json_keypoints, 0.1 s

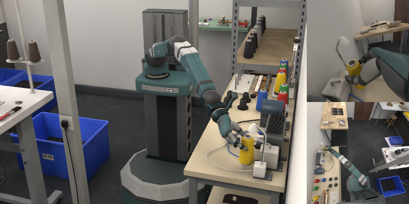R 685 582 881, 11 83 -55, 99 -13 0, 24, tips 15 19 124, 15 73 125, 6 44 69. Base. Camera 1944 744 1612, -84 -35 -41, -36 93 -4
{"arm": {"points": [671.5, 483.0, 946.3, 662.6, 585.4, 880.6, 706.7, 579.6, 880.7], "thumb": [14.6, 18.9, 124.1], "index": [15.4, 73.0, 124.9], "middle": [6.2, 43.6, 68.8]}, "base": [0.0, 0.0, 0.000]}

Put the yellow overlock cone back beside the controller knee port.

{"arm": {"points": [658.2, 480.1, 972.1, 655.9, 581.5, 906.3, 685.1, 577.9, 906.4], "thumb": [16.1, 36.7, 121.0], "index": [17.4, 55.4, 120.9], "middle": [6.2, 43.6, 66.8]}}
